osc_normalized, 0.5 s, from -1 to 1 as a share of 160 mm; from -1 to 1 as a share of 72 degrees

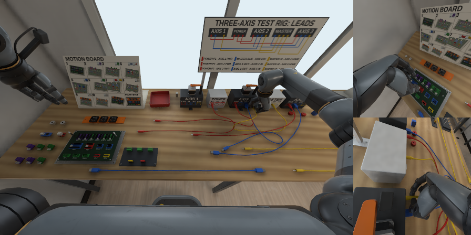R 619 -456 33, 29 27 -92, -46 -80 -38, 0, tips 14 36 107, 25 54 109, 6 45 64, -14 42 57. L 420 401 284, -1 -25 -97, -41 -88 23, 20, tips 16 -28 124, 25 -65 124, 6 -65 124, -13 -41 66. Base. Camera 125 1 558, 62 0 -78, 1 -100 0

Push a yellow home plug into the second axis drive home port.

[0.052, 0.013, 0.001, 0.000, 0.000, 0.000, 1.00, 0.010, 0.041, -0.027, 0.000, -0.048, -0.033, 0.000, 0.000, 0.000, 0.000, 0.000, 0.000, 0.000, 0.000, 0.000, 0.000, 0.000, 0.000, 0.59, 0.000, 0.000, 0.000, 0.000, 0.000, 0.000, 0.000, 0.000, 0.000, 0.000, 0.000, 0.000, 0.000, 0.000, 0.000]
